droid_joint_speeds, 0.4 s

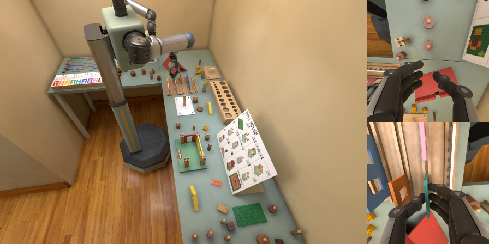R joints 82 -16 -116 76 -65 -3 18, 401 146 87, 0 0 -100, -97 25 0, 2, tips 0 -11 145, 23 9 147, 0 8 146, -23 8 146. L joints 106 84 -124 138 -76 -13 36, 306 367 194, 1 0 -100, 27 96 0, 20, tips 0 19 145, 23 -18 147, 0 -18 147, -23 -18 147. Torso joints 843. Base. Camera -68 -1076 1035, 27 57 -78, 91 -40 2

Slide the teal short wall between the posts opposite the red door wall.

[0.07, 0.03, 0.06, 0.08, -0.06, 0.02, 0.04, 1.00, 0.000, 0.027, -0.019, 0.000, -0.018, -0.008, 0.000, -0.018, -0.010, 0.000, -0.020, -0.009, 0.00, 0.00, 0.00, 0.00, 0.00, 0.00, 0.00, 0.84, 0.000, 0.000, 0.000, 0.000, 0.000, 0.000, 0.000, 0.000, 0.000, 0.000, 0.000, 0.000, 0.000, 0.000, 0.000, 0.000]
